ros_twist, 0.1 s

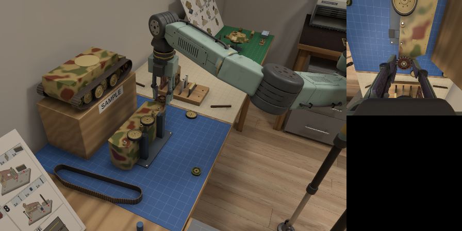R 799 66 130, 0 0 -100, 99 -10 0, 38. Base. Camera 589 814 667, 17 -76 -63, -97 -25 4

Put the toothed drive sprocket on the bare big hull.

twist: {linear: {x: 0.000, y: 0.000, z: 0.000}, angular: {x: 0.00, y: 0.00, z: 0.00}}
gripper: {position: 0.050}
cmd_vel: {linear: {x: 0.000, y: 0.000}, angular: {z: 0.00}}
